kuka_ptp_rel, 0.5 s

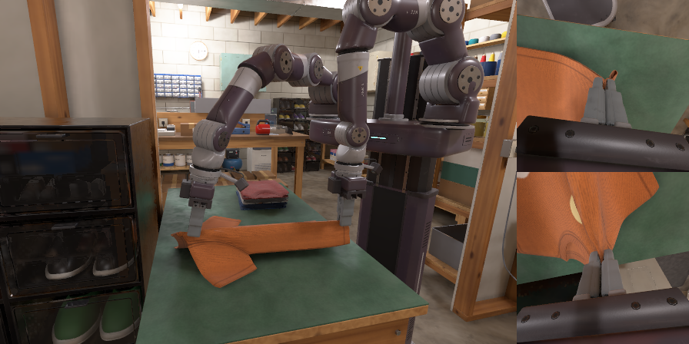R joints -12 75 3 59 -13 35 50, 616 -100 894, 18 -10 -98, 46 89 0, 6. L joints -28 27 49 108 1 -5 1, 278 72 893, 0 0 -100, 45 89 0, 5. Torso joints 821. Base. Camera 873 465 1178, -60 -77 -23, -79 61 2

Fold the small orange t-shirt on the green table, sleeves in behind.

R: PTP_REL {A1 0.52, A2 -2.42, A3 1.31, A4 0.26, A5 0.26, A6 1.01, A7 0.47}
R: GRIP(7.0)
L: PTP_REL {A1 1.14, A2 -1.70, A3 -1.68, A4 2.11, A5 -0.54, A6 1.20, A7 -1.93}
L: GRIP(6.4)
SET_torso({t1 5.3})
